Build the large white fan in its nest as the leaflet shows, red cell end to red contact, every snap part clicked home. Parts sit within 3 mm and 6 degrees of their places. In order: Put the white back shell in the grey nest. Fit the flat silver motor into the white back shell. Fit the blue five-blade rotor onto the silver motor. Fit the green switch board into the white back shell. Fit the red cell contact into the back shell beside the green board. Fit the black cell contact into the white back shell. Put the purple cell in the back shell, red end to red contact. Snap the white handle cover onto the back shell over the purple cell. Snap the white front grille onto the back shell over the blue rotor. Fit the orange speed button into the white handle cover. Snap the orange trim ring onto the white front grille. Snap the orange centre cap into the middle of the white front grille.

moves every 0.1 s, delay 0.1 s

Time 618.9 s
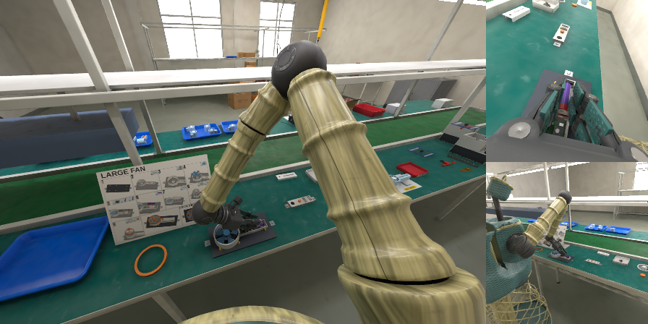C535 R513648351575562525532500405017e532511350 E490536

R500500502
R499500502
hold
R498500500
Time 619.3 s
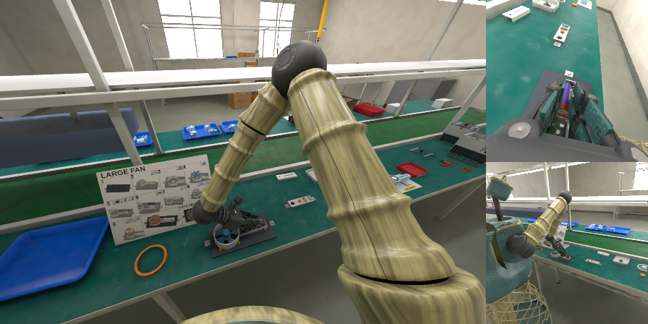C535 R513648352575562525532500405017e532511351 E490536

R498500499
R498500499
R499500498
R500500498
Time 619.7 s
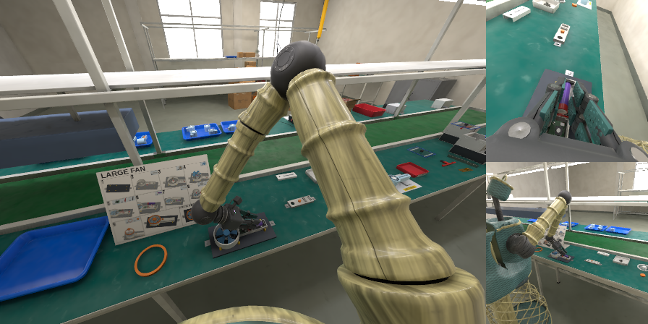C535 R513648351575562525532500405017e531511350 E490536

R501500499
R501500501
R501500501
hold
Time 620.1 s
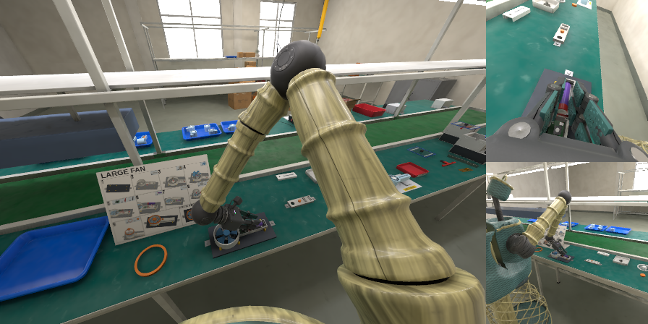C535 R513648351575562525532500405017e532511350 E490536

hold
R500501500
R500503500
R500500500
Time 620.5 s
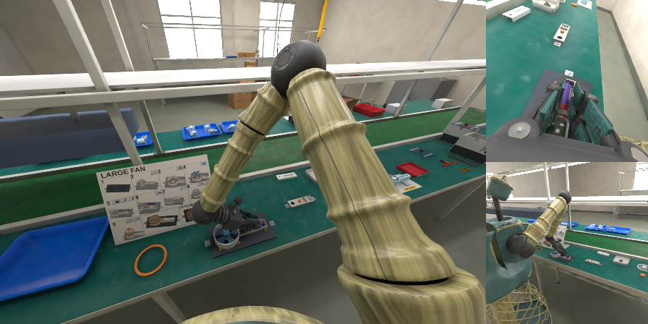C535 R513648351575562525532500405017e532511350 E490536

hold
hold
hold
hold
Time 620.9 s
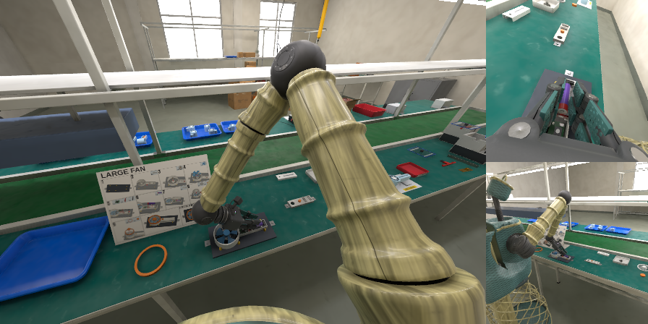C535 R513648351575562525532500405017e532511350 E490536

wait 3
R502499500
R502500500
R501501500
R500503500
R500505500
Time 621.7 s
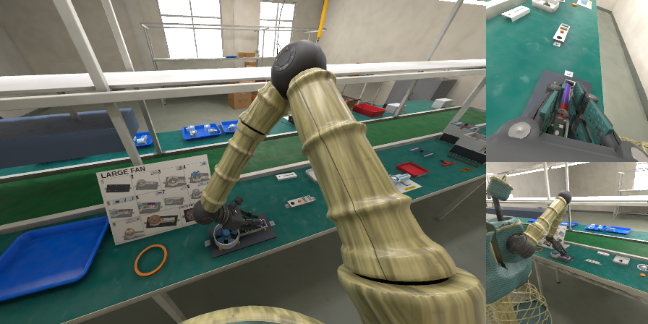C535 R514648351575562525532500405017e531511350 E490536

R500506500
R500507500
R500505500
R500499500
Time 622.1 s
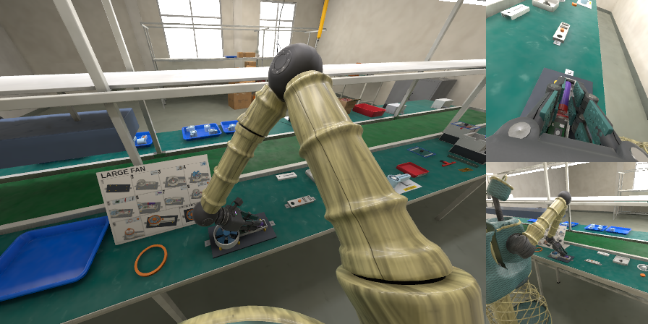C535 R514650352575561525532500405017e530512351 E490536

hold
hold
hold
hold
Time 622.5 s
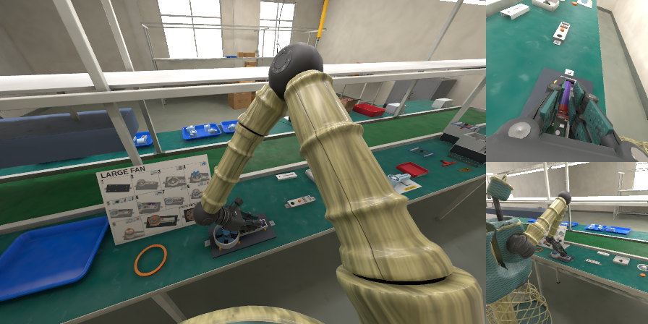C535 R514650351575562525532500405017e531512351 E490536

hold
R500499500500500500510
hold
hold
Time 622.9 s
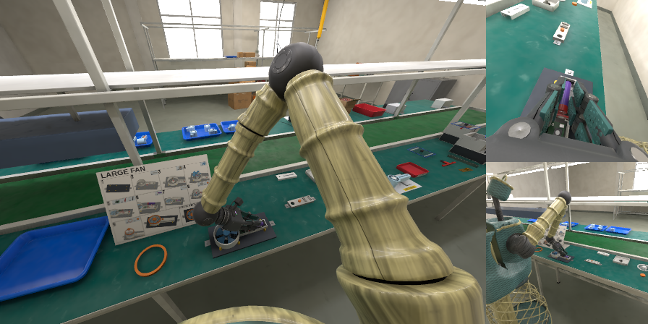C535 R514650351575561525532500405024e531511351 E490536

hold
R500498500500500500513
R500494500
R500494499
